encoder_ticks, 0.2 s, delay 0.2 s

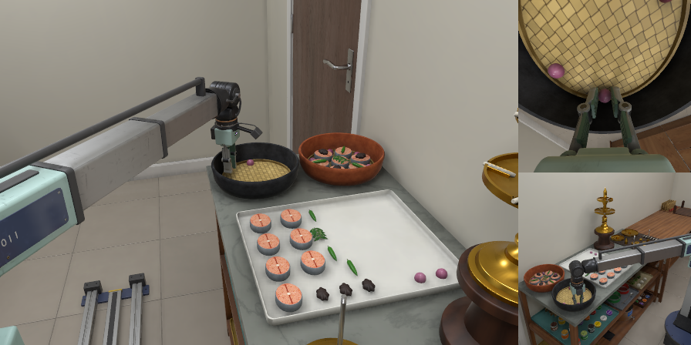R joints 34 87 236 231 0 -86 86, 817 -520 40, 0 0 -100, -87 50 0, 22. Torso joints 613. Base. Camera -326 -384 647, 86 -17 -48, -21 -98 -3
2436,3033,236,231,2046,1064,3022,22,613,0,0,2048

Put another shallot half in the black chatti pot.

2436,3026,236,232,2047,1072,3022,37,613,0,0,2048
